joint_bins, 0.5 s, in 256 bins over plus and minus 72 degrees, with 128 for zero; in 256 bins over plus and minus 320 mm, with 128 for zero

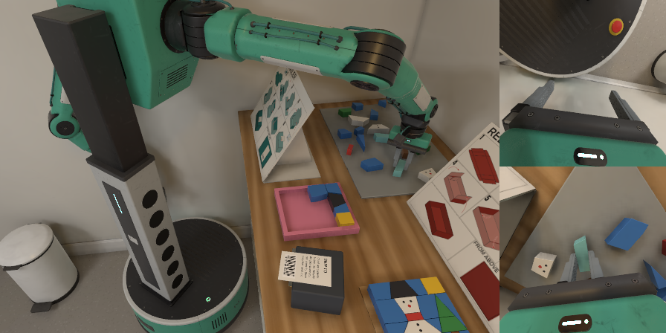R joints 90 89 -128 80 -82 54 168, 378 -732 897, -1 0 -100, 0 100 0, 22. L joints -27 15 -26 67 1 -37 69, 85 241 467, -1 0 -100, -64 76 0, 110. Torso joints 780. Base. Camera -564 -813 1593, 63 45 -63, 55 -83 -5

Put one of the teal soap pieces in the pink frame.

133 136 136 136 120 140 130 36 128 128 128 128 128 128 128 255 128 128 128 128
